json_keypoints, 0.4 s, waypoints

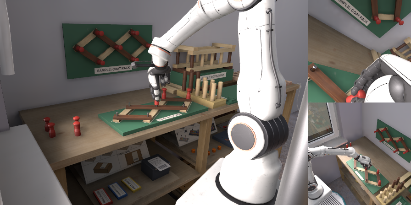R 593 -246 93, -3 -16 -99, 73 -68 9, 2, tips 22 52 176, 33 74 177, 8 77 178, -15 61 79, -31 59 72. Base. Camera -71 601 444, 59 -74 -34, -77 -63 3
{"arm": {"points": [596.2, -226.5, 211.8, 584.4, -238.3, 92.4, 600.7, -253.3, 94.3], "thumb": [21.7, 51.9, 176.1], "index": [33.3, 74.1, 176.7], "middle": [8.0, 76.8, 178.1], "ring": [-14.6, 60.9, 79.4], "little": [-31.1, 59.4, 72.0]}, "base": [0.0, 0.0, 0.000]}

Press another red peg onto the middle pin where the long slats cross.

{"arm": {"points": [593.9, -226.5, 187.8, 582.5, -238.8, 68.5, 597.1, -252.3, 70.2], "thumb": [23.6, 73.0, 169.0], "index": [31.5, 67.6, 174.5], "middle": [7.9, 64.8, 172.9], "ring": [-15.0, 61.4, 79.1], "little": [-30.2, 58.9, 72.4]}, "base": [-0.1, -0.1, -0.001]}
